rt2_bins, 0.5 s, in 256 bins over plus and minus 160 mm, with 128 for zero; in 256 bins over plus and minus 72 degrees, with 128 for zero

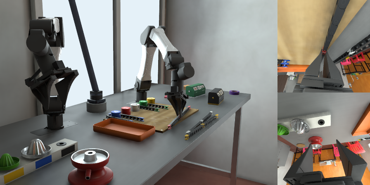R 262 -448 153, 48 7 -87, -16 99 -1, 75. L 413 114 15, 22 -38 -90, 96 23 14, 9. Camera 1040 -1027 388, -59 78 -20, 80 60 1

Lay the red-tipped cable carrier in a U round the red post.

0 128 128 128 128 128 128 0 128 128 133 128 129 128 255
